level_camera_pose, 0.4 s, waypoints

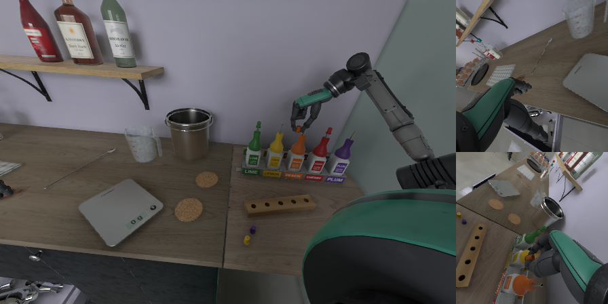R 260 227 511, -1 100 -1, -97 0 24, 2, tips 15 36 124, 16 60 125, 7 45 63, -10 42 56, -22 42 51. L -474 321 215, 0 100 0, 58 0 -81, 96, tips 15 12 123, 21 -106 124, 4 -106 125, -13 -107 122, -28 -104 102. Base. Head -36 29. Camera 475, 3 56 83, 100 -6 0
R565557378499600499403500524002t500500500i500500500m500500500r500500500l500500500 L382580304500600500558500419096t500500500i500500500m500500500r500500500l500500500 B500500500 E500500

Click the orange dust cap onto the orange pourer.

R576548388500600500403500525000t502509498i501492497
